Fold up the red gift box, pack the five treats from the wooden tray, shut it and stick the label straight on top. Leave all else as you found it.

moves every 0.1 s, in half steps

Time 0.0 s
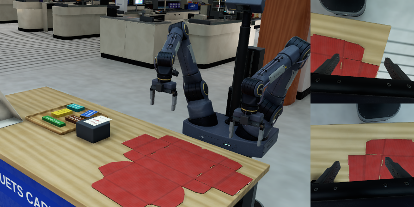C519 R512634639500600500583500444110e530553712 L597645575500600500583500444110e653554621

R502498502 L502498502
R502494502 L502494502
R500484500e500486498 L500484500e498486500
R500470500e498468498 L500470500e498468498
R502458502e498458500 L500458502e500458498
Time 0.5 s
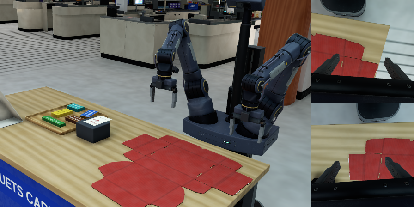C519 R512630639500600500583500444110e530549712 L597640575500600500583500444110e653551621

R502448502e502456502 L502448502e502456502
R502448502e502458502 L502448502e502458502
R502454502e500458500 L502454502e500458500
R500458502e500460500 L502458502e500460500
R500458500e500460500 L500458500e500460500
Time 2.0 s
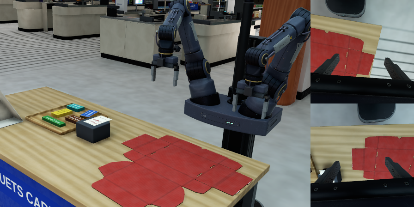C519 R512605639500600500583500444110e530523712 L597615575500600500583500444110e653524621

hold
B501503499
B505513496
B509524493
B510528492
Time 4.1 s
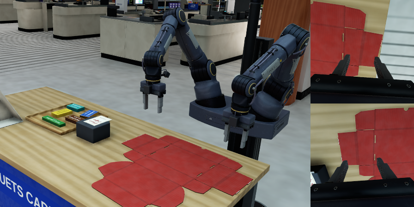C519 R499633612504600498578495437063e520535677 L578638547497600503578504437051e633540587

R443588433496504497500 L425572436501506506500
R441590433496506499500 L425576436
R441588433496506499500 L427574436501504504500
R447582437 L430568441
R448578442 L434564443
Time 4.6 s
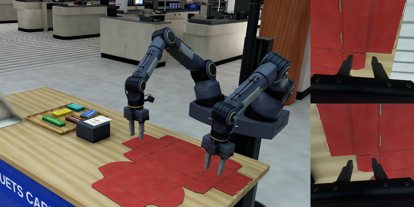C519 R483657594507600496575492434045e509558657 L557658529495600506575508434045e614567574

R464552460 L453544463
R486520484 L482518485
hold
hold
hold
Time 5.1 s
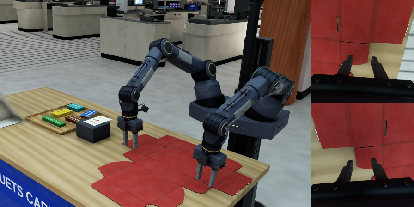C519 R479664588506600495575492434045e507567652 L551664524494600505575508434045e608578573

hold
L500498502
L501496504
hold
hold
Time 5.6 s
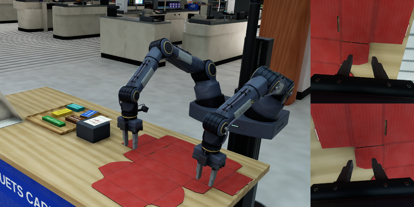C519 R479664588506600495575492434045e507567652 L551664524494600505575508434045e608577573

hold
R500514502 L502514502
R498530502 L502530502
R500532502 L502532502
R502522500 L502522502
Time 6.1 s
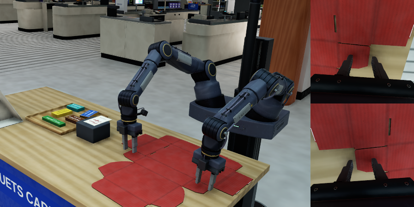C519 R478669588506600495575492434045e506570651 L551669524494600506575508434045e607580572

R502520500 L502520502
R500518500 L502520502
R502512500 L502512502
hold
hold
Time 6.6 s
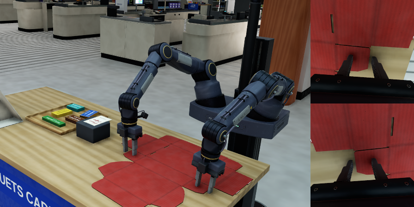C519 R478671588505600495575493434045e506572650 L551671524494600505575507434045e606582572

R507506495498498498500 L495506507
R511502492 L488502512
R514502490 L486500514
L490500513502500502500
R509500495 L497498508
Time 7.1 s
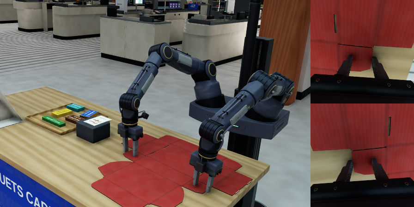C519 R479671587505600496575493434046e507572649 L550671526495600504575507434046e605582573

R509496495 L499496506
R509492495 L497492506
R509488497 L497486506
R510482498 L495480507
R511478496 L495478509
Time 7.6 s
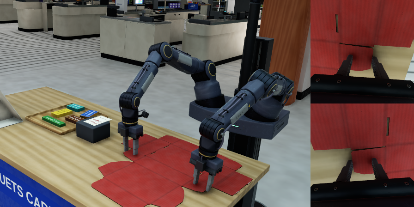C519 R479670587505600495575493435046e507570650 L550670526495600505575507435046e606580573

R511474492 L492474511
R514470490 L490470515
R520464487 L485466518
R525462484 L481462521
R530462478 L474464526
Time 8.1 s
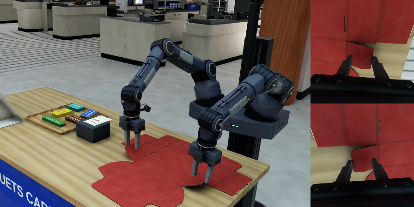C519 R481661585505600496575493435047e509566650 L548661527495600504575506435047e605575575

R536464473 L469466530
R544470466 L462472537
R550480461 L453480543
R557492454493500491500 L446490550509500509500
R562506453486500484483 L444506552514500516483
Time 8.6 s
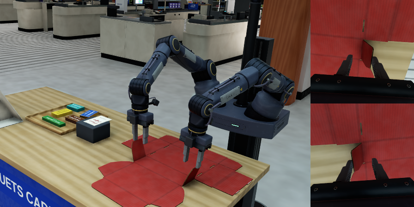C519 R491651577506600494575492434046e515563647 L538651536493600505576508435046e601572579

R557522456480498475500 L448522547521502523500
R548538465476498468500 L457538542528502529500
R536552473475500466500 L467552533530500531500
R529562480475500468500 L474564524526500528500
R532538478474500472500 L472538526524500530500
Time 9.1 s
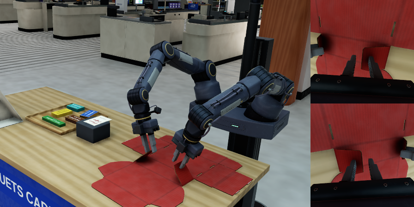C519 R502659566531592474569460440030e507571649 L526660545471592526570539440030e604580574

R524526487477500476500 L485524522520500525500
R517524492483500481500 L492524515517500521500
R509520497488500486500 L495522507512500516500
R504512499491500491500 L500512502507500509500
R503500507 L507498505
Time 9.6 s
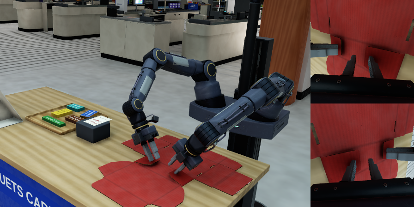C519 R506665564544581462561442447030e500580653 L523665548456581538562558447030e608588570

R511470534e489468533 L534470515
R520444568502500502515e487432559 L564446530498500500515
R522446594507500509500 L590446536491500493500e577402497
R520470606514500516500 L602468536487500482500
R518492612521500521500 L610490535481500477500
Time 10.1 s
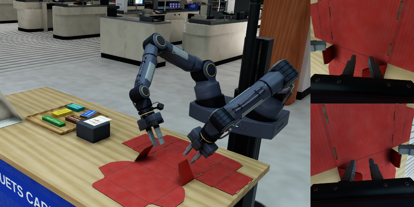C519 R510656583539585465565448444039e500562667 L541656555461586533565551444037e624567570

R515504614522500526500 L610504535480502475500
R516512612522500526500 L608512533480502473500
R516516612524500526500 L610518533478500472500
R517518614524500526500 L612520533478500472500
R517518614522498526500 L610518533480500475500
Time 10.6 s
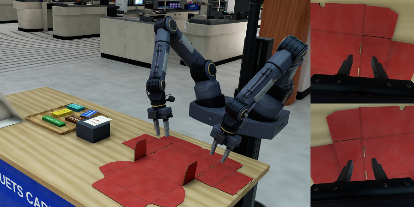C519 R514659611519597483573475436045e513542673 L568659563481597516573525436045e631547581

R518520610517498519500 L604518534483500479500
R517518600512500512500 L598518533488500486500
R511510562507500507500 L560510521
R505502521 L519502509
L502500500500500498500
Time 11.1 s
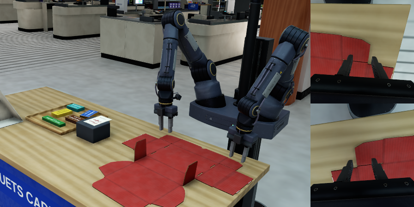C519 R518663634506600494575492435045e520536675 L591663570493600505575508435045e634539587

hold
R502502500 L502502502
R501522504 L503522507
R503542507 L505542509
R501542506 L503542507
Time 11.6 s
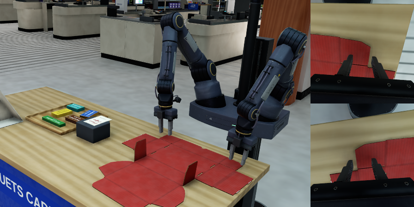C519 R518668634506600495575492435045e518539671 L591668571494600505575508435045e631542586

R502528502 L499528504
R509512497 L495514507
R513502492 L490502511
R511502492 L490500513
L493500507
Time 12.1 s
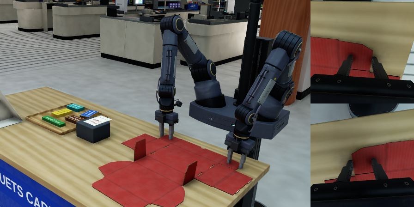C519 R519671634506600495575493435046e519541667 L590671572494600505575507435046e627544585

R505500497
R507496497 L495496505
R507492497 L495492505
R507488495 L495486505
R507484495 L495482507
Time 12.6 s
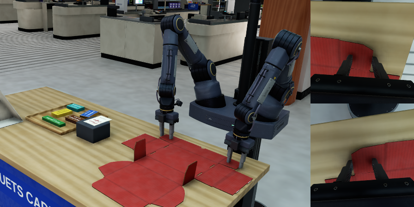C519 R519670633505600496575493435047e519540668 L590670572495600504576507435047e628543586

R507480495 L495480509
R509474493 L490476511
R514470490 L488470512
R518466487 L483466516
R523464483 L479464519
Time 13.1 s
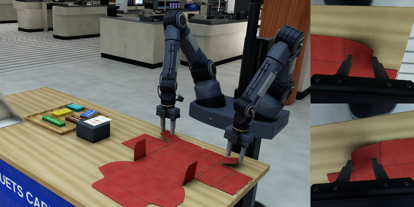C519 R521663632505600496575494435047e522536672 L588663574495600504576506435048e630539589

R528462478 L474464524
R532464473 L469466530
R542472466 L460472534
R548480461 L453480541
R556490454491498491507 L446490549509500509500
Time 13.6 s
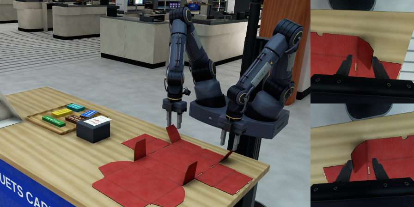C519 R528653626504600497575495434047e529531673 L581653580496600503576505435048e629534596

R560504450485498481490 L442504552516502517482
R555522456478498472500 L448522547522502526500
R544538466473498468485 L458538538528502530500
R535552471473500466500 L467552531529500533500
R530554476475500468500 L474562524528500530500
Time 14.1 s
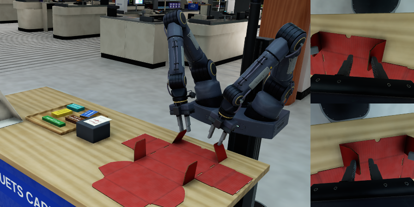C519 R540654616522596481572471437030e519538673 L569653591479596518572528437044e632540587

R528534476474500472500 L472542524524500530500
R522528485475500476500 L481530519520500527500
R515526492481500481500 L490524515517500523500
R509520495486500484500 L495520507514500516500
R504510499 L499512504507500509500
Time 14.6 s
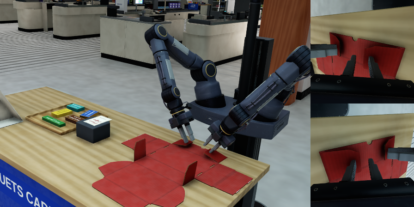C519 R545664611542583464563444446030e499556678 L564664595458583536563555445030e640557571

R494500497496500497500 L499500496
R464468486 L492466462
R425440473502500502515 L484440421498500498515
R395446472512500512500e520466513 L488446391490500488500e494476515
R381472482521500523500 L500472381479500477500e465480517
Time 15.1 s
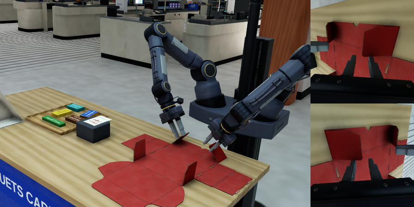C519 R531656606541584465564446445030e500552683 L561656580459584535564554445030e642555573

R374496505526500530500 L524496378474500470500
R374510530527500532500 L548510380473500468500
R381520553527500532500 L571520389473500468500
R385526568525500532500 L586526398472500470500
R386528574522500528500 L592530401478500474500
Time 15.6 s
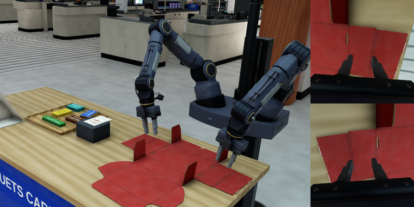C519 R497659615515598487574480436045e505548678 L575659548486598513574519436045e634552576

R398528570517500519500 L584528412485500481500
R441518544508500511500 L553516445492500489500
R481506515 L519504485
L504500501
L500500502498500500500
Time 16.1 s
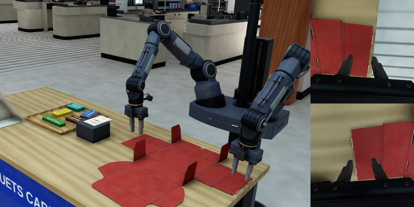C519 R483663625506600494576492435045e504549678 L586663536494600506575508435045e635555574

L500500502
hold
hold
hold
R504498501
hold
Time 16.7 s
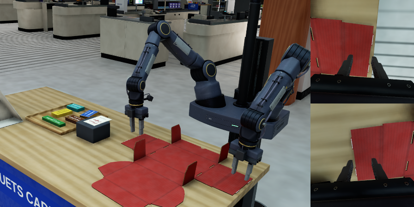C519 R483663625506600495576492435045e504549678 L586663536495600505575507435045e635555574

R502496502
hold
hold
hold
R500524498 L500522500
R499546496 L498544498
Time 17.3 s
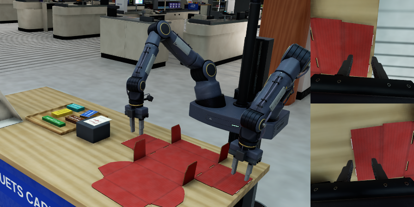C519 R483663625506600494576492435045e504550677 L586663536495600505575507435045e634556573

R496542497 L498544498500498500500
R500526500500500500500 L500528500
R506510499 L499510506
R507502497 L497500508
R507502497 L495500505
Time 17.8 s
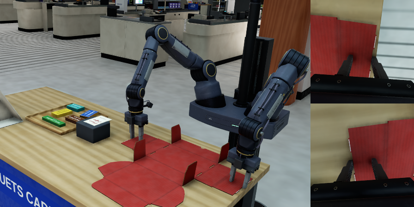C519 R483671624506600495576492435045e502554674 L585671536495600505576507435045e632560571

R507500495 L495500505
L497498504
R507496497 L497496504
R507492495 L497492504
R507490495 L497488506
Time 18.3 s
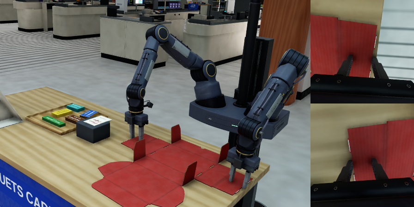C519 R483671623506600495576493435046e502554674 L585671536495600505576507435046e632559572

R507486497 L495486507
R509484497 L493486507
R509484495 L493484507
R509484495 L493484507
R500490500 L500492502
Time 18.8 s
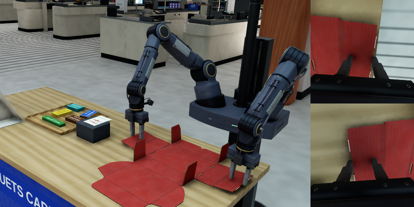C519 R484668623505600496576493435046e503552675 L585668536495600504576506435046e632557573

R495500505 L507500497
R495516505 L507514497
R502524500 L502524502
R507518497 L495520505
R509504495 L493504507500500502500
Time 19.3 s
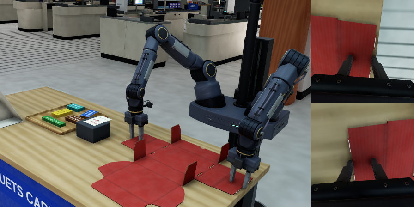C519 R483671624506600495576492435045e502554674 L585671536495600505576507435045e632560571

R509490495496500497500 L493490507501500504500
R509480495493500493500 L493480509505502507500
R511474494492500489500 L493474509508502511500
R513472492488500486500 L490472511512500514500
R516470488484498483500 L486470514516500517500
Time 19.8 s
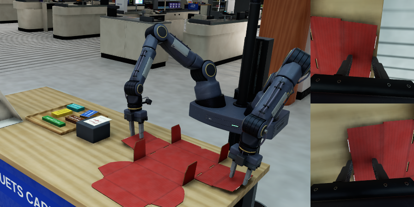C519 R484667623512599490575484435047e501553679 L585667536489599510575515436047e636558571

R518468487484498483500e484506536 L483468516515500519500
R521468483490500488500e492500523 L481468519
R525466482 L477468521505502507500
R530460478 L472460526e503486509
R532454475 L470454528
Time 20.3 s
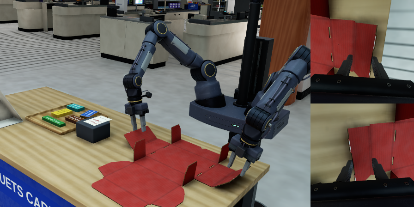C519 R487659621518597484573476436046e501550685 L582659538482597516574524437046e641556572

R534446473 L469446530
R537442471 L465442533
R541444468 L462444537
R546446464 L458446540
R550450461 L455452542
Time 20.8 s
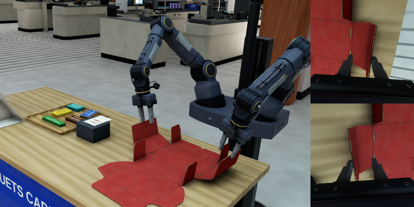C519 R496645613519597483573474437045e508543683 L573645546481597517573525437045e638548578

R551456459 L453458543
R555464456498500498500 L448464547502500502500
R557470454495500495481 L444470548503500505481
R553484457490500488500 L448484547508500511500
R551494459486500484500 L451494545514500516500
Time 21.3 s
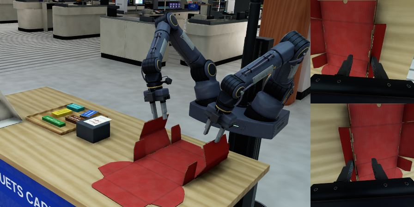C519 R510635601522596481573471438045e512541679 L559635558479596519573528437045e633544582

R557506456483500481500 L446506547517500519500
R562514451483500479500 L442514550519500521500
R555522456483500479500 L446522549517500521500
R548526461485500481500 L455526542515500519500
R532520475490500488500 L469520530510500514500
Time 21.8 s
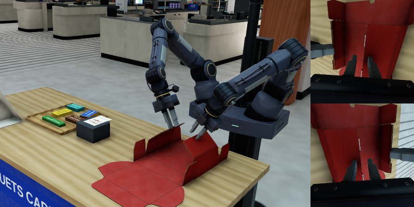C519 R526639587540585466565448444026e507548674 L543639572461586534565552444026e631551577

R522508489493500493500 L483508518507500509500
R519470511496498497500 L490472511
R521438534498492502500e512468540 L490442513497506504500
R526444558498466514500 L480444523484530514500
R525472577498440526474 L469468530472554524500
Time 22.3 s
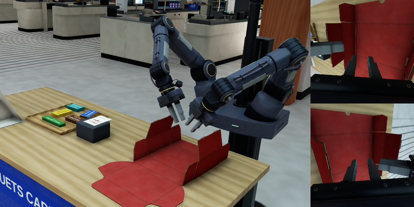C519 R531631593542585468571447454026e508544681 L538632576458583536555555437026e631550578

R526490583498428530500 L461488533467564529500
R525498587497426532500 L458496536465568531540e480528485
R523502588499426532500 L458502538465568531540
R525502589499424534500 L458506538465568531540
R521504586499424534500 L462518535465566531540
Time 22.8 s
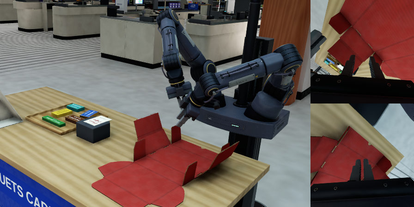C519 R538630616529595491595473515000e515536689 L527631586457583537489536407041e625556575

R518510584499426532500 L469532530465566531540
R509532572499428530500 L479542521467566529540
R503554561498428530500 L485552516467562529540
R496568542499448522500 L488560512481538519500
R491574533500466516500 L488570514493516507500
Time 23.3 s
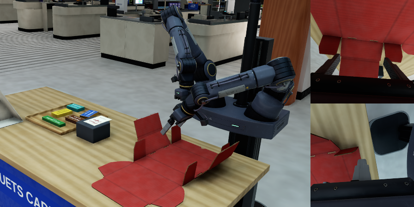C519 R540642634503600500570498571000e518533690 L521644592457582538436501424110e619569571

R493546517499484508500 L486574512498502502500
R499514506 L486570514
L492542511
L499514504
hold
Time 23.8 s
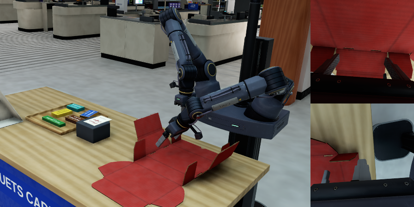C519 R539648636500600500565500576000e517534687 L517658594457582537435500424110e614576570

hold
hold
hold
R500516500e486514488 L500534502
R498532500 L500564502
R498538500 L500558502
